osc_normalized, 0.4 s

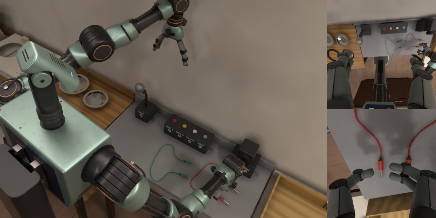R 524 -413 48, 3 1 -100, 100 -3 3, 30, tips 0 -24 129, 12 23 130, -12 23 130. L 624 10 534, 0 0 -100, 0 -100 0, 126, tips 0 75 145, 12 -74 147, -12 -74 147. Base. Camera -234 -583 1327, 56 39 -73, 63 -77 7

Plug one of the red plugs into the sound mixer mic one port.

[0.006, 0.002, -0.012, 0.004, 0.041, -0.034, 0.52, 0.000, 0.000, 0.000, 0.000, 0.000, 0.000, 0.000, 0.000, 0.000, 0.000, 0.000, 0.000, 0.000, 0.000, 0.000, -1.00, 0.000, 0.000, 0.000, 0.000, 0.000, 0.000, 0.000, 0.000, 0.000, 0.000, 0.000, 0.000]
